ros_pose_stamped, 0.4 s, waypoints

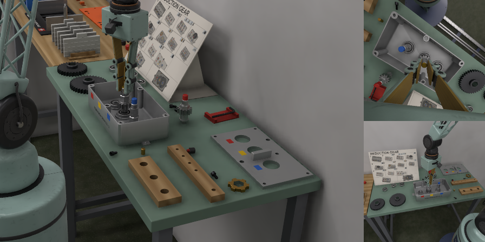R 268 -410 118, 0 0 -100, 89 46 0, 19. Base. Camera -1310 152 869, 80 -39 -46, -41 -91 5
pose: {position: {x: 0.2683, y: -0.4104, z: 0.1182}, orientation: {x: 0.519, y: 0.855, z: -0.002, w: 0.000}}
gripper: {position: 0.0189}
base: {forward: 0.0000, left: 0.0000, turn_left: 0.000}

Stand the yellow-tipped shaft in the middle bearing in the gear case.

pose: {position: {x: 0.2683, y: -0.4104, z: 0.1090}, orientation: {x: 0.515, y: 0.857, z: 0.001, w: -0.004}}
gripper: {position: 0.0000}
base: {forward: 0.0005, left: 0.0000, turn_left: 0.000}
